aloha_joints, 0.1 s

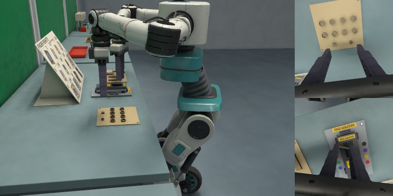R joints 93 0 -94 100 -88 86 -76, 329 74 877, 0 -1 -100, 6 100 -1, 24. L joints 77 92 -69 131 -84 96 -120, 301 374 918, 0 0 -100, -33 94 0, 64. Torso joints 316. Base. Camera -32 1239 1252, 18 -91 -37, -98 -19 2
[1.352, 1.598, -1.212, 2.295, -1.471, 1.674, -2.100, 0.50, 1.627, 0.005, -1.633, 1.753, -1.529, 1.506, -1.335, 0.19, 0.316, 0.000, 0.000, 0.000]

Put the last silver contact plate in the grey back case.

[1.351, 1.600, -1.212, 2.295, -1.470, 1.672, -2.101, 0.50, 1.608, -0.023, -1.646, 1.728, -1.548, 1.486, -1.314, 0.17, 0.316, 0.000, 0.000, 0.000]
